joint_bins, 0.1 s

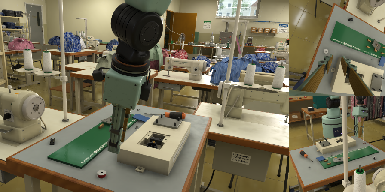R joints -3 29 131 -63 15 52, 667 -44 100, 23 -22 -95, 17 -95 26, 39. Torso joints 153. Base. Camera 377 505 417, 35 -90 -28, -93 -38 5

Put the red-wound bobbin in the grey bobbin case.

127 129 129 114 125 157 56 128 128 128 128
